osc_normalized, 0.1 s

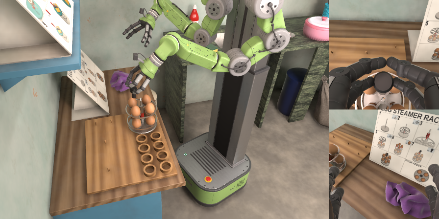R 359 -347 293, 81 21 -55, 25 -97 0, 126, tips 18 -74 147, 18 74 147, -18 74 147, -18 -74 147. L 558 -15 248, 67 -23 -71, -32 -95 0, 0, tips 18 10 143, 18 -5 140, -18 -22 146, -18 20 146. Base. Camera 930 852 884, -41 -65 -63, -84 54 -1

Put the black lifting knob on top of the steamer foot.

[0.000, 0.000, 0.000, 0.000, 0.000, 0.000, -1.00, 0.000, 0.000, 0.000, 0.000, 0.000, 0.000, 0.000, 0.000, 0.000, 0.000, 0.000, 0.000, -0.002, 0.006, 0.002, 0.000, 0.000, 0.000, 1.00, 0.000, 0.000, 0.000, 0.000, 0.000, 0.000, 0.000, 0.000, 0.000, 0.000, 0.000, 0.000, 0.000, 0.000, 0.000]
